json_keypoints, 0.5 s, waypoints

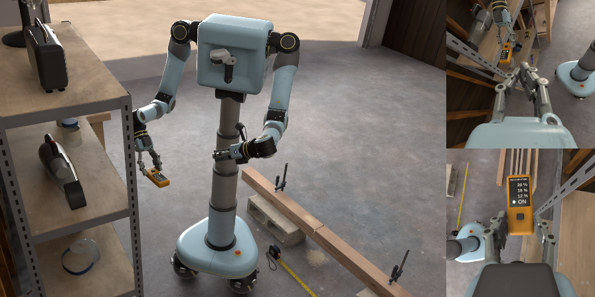R 533 -189 1079, 44 49 -75, 81 -58 9, 50. L 527 76 1215, -22 -84 -50, -81 44 -38, 0. Camera 1826 414 2093, -82 -20 -53, -27 96 6
{"right": {"points": [480.7, -247.9, 1169.4, 504.3, -168.4, 1075.8, 561.5, -209.0, 1082.2]}, "left": {"points": [553.8, 176.1, 1275.0, 519.2, 80.1, 1211.0, 535.4, 71.3, 1218.6]}}

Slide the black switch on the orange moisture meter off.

{"right": {"points": [459.5, -154.9, 1187.4, 488.0, -74.8, 1097.4, 538.9, -107.6, 1105.0]}, "left": {"points": [578.7, 65.6, 1259.0, 524.4, -21.3, 1195.7, 541.2, -31.7, 1198.8]}}
